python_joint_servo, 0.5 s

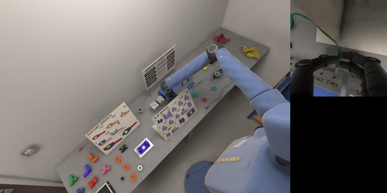R joints 89 26 -125 91 -66 -6 61, 761 -230 841, -1 -21 -98, -8 97 -21, 3, tips 0 -14 158, 15 11 159, -15 13 161. Torso joints 864. Base. Camera 245 345 2245, 47 -26 -85, -67 -73 -14
arm.servo_j([1.561, 0.452, -2.185, 1.582, -1.152, -0.105, 1.063])
arm.gripper.move(0.003)
arm.move_thumb(0.000, -0.014, 0.158)
arm.move_index(0.015, 0.011, 0.159)
arm.move_middle(-0.015, 0.013, 0.161)
torso.move(0.864)
base.move(0.000, 0.000, 0.000)

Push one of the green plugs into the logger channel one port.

arm.servo_j([1.561, 0.454, -2.185, 1.583, -1.151, -0.106, 1.062])
arm.gripper.move(0.000)
arm.move_thumb(0.000, 0.003, 0.147)
arm.move_index(0.015, -0.003, 0.152)
arm.move_middle(-0.015, -0.004, 0.152)
